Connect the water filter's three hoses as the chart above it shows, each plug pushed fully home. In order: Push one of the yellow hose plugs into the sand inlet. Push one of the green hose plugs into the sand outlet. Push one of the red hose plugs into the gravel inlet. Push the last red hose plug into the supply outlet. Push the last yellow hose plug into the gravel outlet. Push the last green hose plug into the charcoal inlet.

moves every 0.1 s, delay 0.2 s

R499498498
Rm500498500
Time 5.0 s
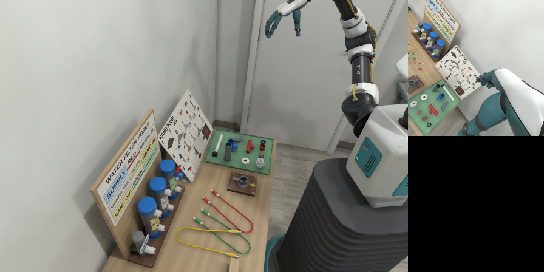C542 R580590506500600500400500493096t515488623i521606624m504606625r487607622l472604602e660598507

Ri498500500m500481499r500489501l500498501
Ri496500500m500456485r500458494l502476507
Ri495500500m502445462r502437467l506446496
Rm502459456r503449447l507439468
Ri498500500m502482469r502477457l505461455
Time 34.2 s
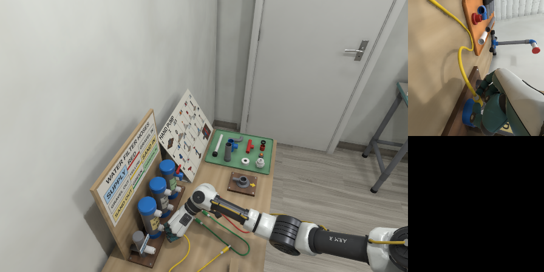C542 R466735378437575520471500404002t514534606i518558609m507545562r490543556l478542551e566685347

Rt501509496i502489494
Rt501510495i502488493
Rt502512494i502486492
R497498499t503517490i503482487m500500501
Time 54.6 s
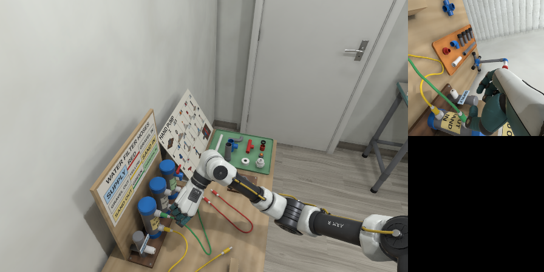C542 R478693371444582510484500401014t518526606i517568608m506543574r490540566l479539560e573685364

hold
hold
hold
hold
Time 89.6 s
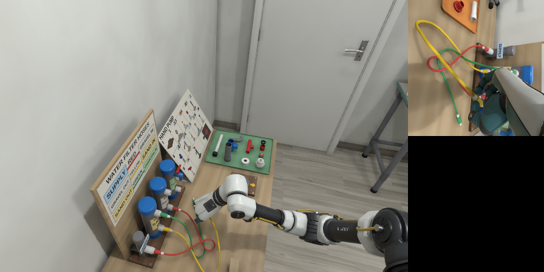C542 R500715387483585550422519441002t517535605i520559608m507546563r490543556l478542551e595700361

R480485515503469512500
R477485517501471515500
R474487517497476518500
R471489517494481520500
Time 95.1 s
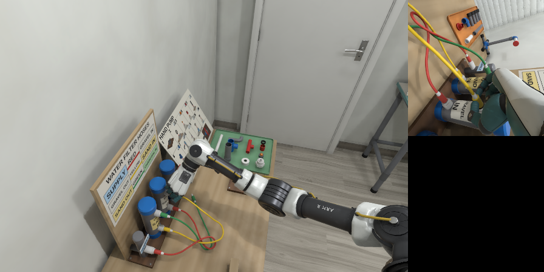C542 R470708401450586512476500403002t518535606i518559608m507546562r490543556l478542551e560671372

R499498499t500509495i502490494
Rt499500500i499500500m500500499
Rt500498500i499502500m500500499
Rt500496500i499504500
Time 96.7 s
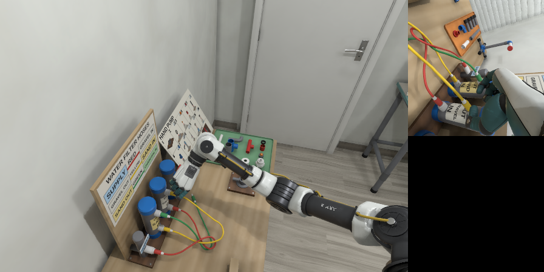C542 R477697399450586512476500403014t518526606i518568608m507543574r490540566l478539559e569674376

hold
hold
hold
hold
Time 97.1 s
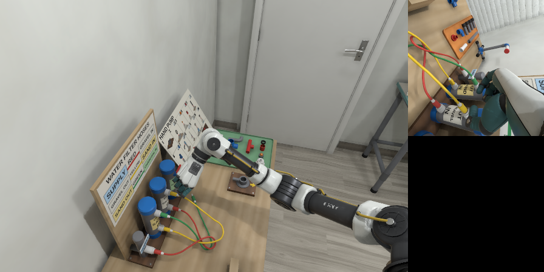C542 R480693398450586512476500403014t518526606i518568608m507543574r490540566l479539560e571674378

hold
R501498499
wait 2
B499497501
B498490504
R502498501 B496480509
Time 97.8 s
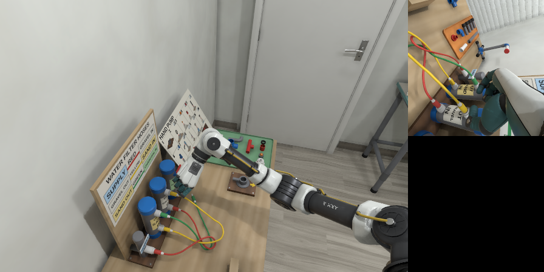C542 R480693398450586512476500403014t518526606i518568608m507543574r490540566l479539560e571674378

B495470513
B494464515
B493462516
B493464515
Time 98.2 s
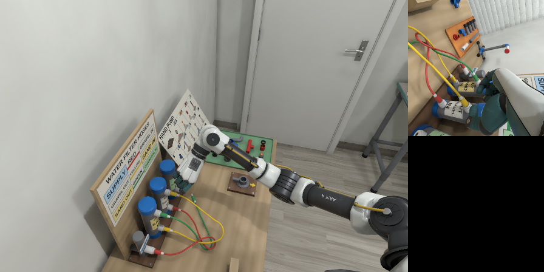C542 R480692404450586511479500402014t518526606i518568608m507543574r490540566l479539560e572674385

B494471513
B496479509
B498489505
hold
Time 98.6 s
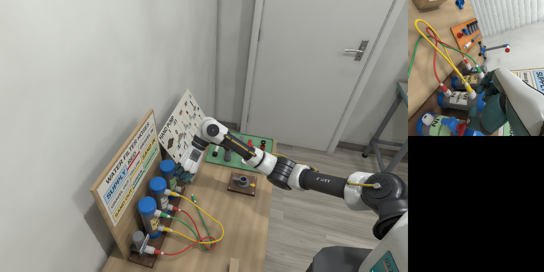C542 R480693413449586508483500401014t518526606i518568608m507543574r490540566l479539560e572674398

hold
hold
hold
hold
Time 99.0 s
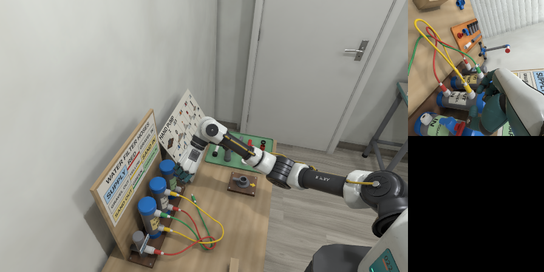C542 R479692412449586508484500401014t518526606i518568608m507543574r490540566l479539560e572674400

hold
hold
hold
R507505499501506502500
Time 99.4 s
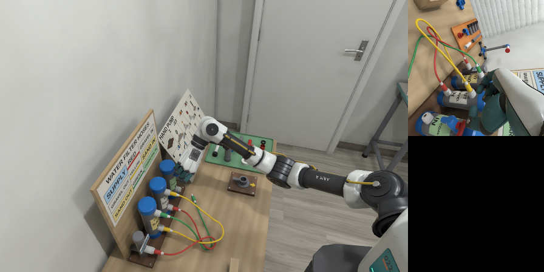C542 R480693413449586508484500401014t518526606i518568608m507543574r490540566l479539560e572674400

R513514500501512504500
R519525501502519506500
R521530501503523507500
R519536501504527508500
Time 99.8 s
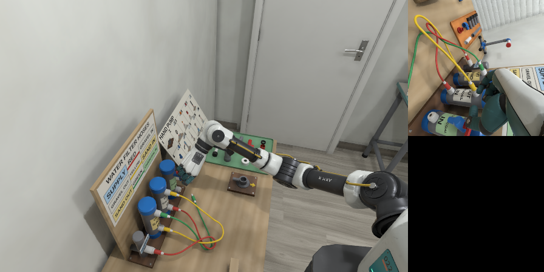C542 R482697414448584515473500404014t518526606i518568608m507543574r490540566l479539560e579677402

R515539502505530509500
R509539504506530509500
R505538506507529509500
R500537508508528507500
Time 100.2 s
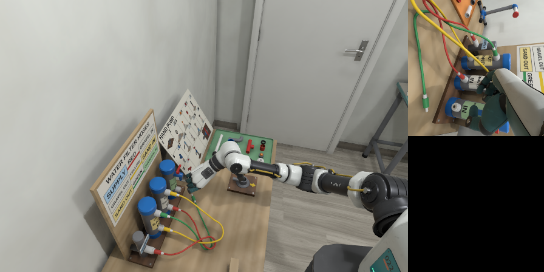C542 R489712416450577540438501421014t518526606i518568608m507543574r490540566l479539560e601687403

R496536508508528505500
R493529507507523504500
R493521504506517503500
R495512502504510501500
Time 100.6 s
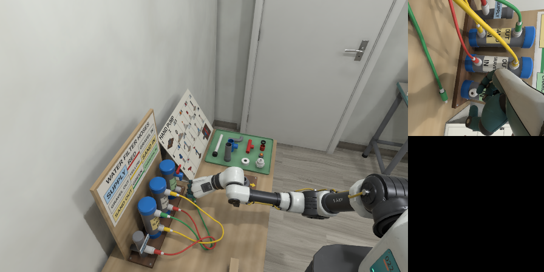C542 R490727421463568563413500450014t518526606i518568608m507543574r490540566l479539560e604702385

hold
hold
R501499500501500500500
hold
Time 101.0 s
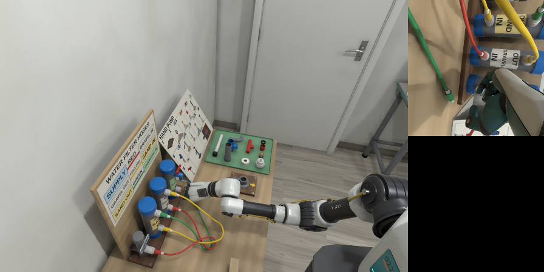C542 R488731422470565570408500461014t518526606i518568608m507543574r490540566l479539560e599705375

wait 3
R500498499
hold
hold
R500510500500501500500
R499521501500502500500
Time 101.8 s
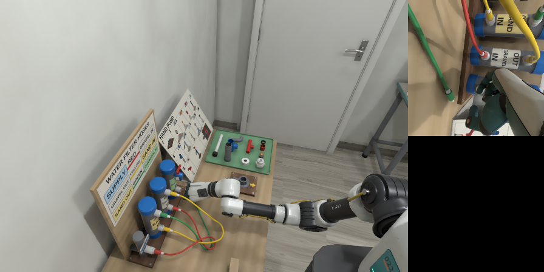C542 R488731422470564571408500461014t518526606i518568608m507543574r490540566l479539560e599706375

R499531502500502500500
R499532502500502500500
R500527501
R501518500t500505500i500495500
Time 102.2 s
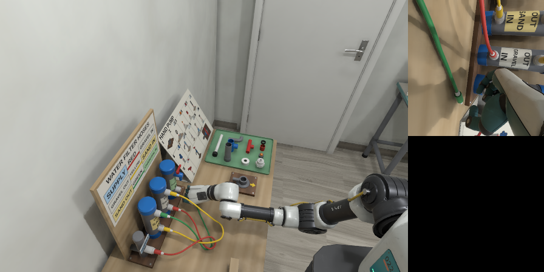C542 R488739423472564571407500463014t518526606i518568608m507543574r490540566l479539560e598706373

R501508499
R501502499i500495500
Ri501494500
hold
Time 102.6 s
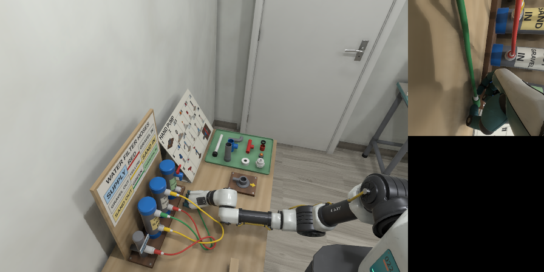C542 R487747424472564571407500464009t517530606i517565608m507543574r490540566l479539560e596706371

Rt500502500i501494499
Rt500503500i501494499
hold
Rt501500499i501497498
